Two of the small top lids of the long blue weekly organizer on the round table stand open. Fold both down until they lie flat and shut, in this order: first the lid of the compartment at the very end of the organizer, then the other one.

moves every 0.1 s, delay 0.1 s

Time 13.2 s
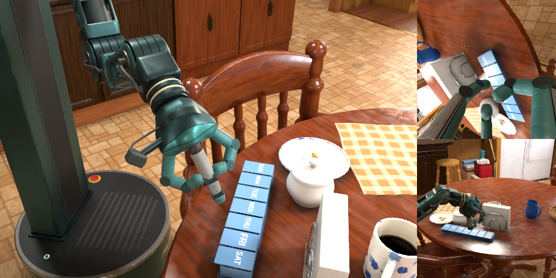C534 R504608371544585471483540590009t500500653i517510613m483510613e448592457

R491485502
R497494501
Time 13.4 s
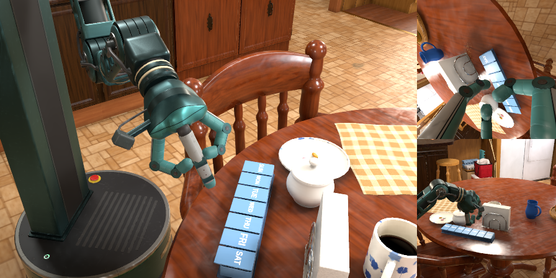C534 R501602372544585471483540590009t500500653i517510613m483510613e447592456

hold
hold
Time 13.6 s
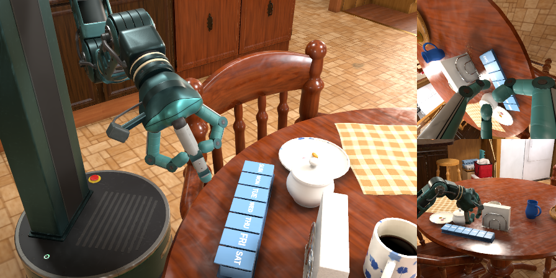C534 R500600372544585471483540590009t500500653i517510613m483510613e447592456

Rt500499500
Rt500488504i503502511m497502511
Rt500463508i518510531m482510531
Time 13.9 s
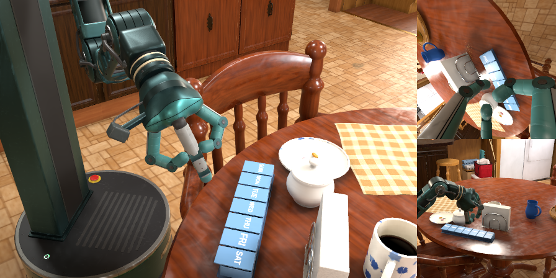C534 R500600372544585471483539590009t500500653i517510613m483510613e447592456

Rt500441505i541524538m459524538
Rt500437497i549528526m451528526
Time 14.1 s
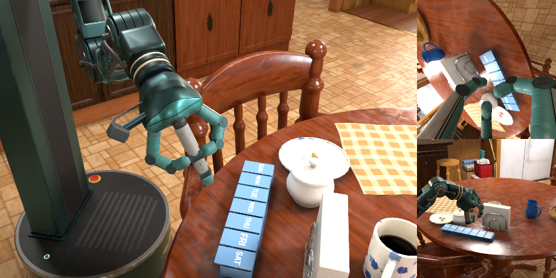C534 R500600372544585471483539590026t500485658i521512627m479512627e447592456

Rt500458494i535520509m465520509
Rt500474493i519511499m481511499
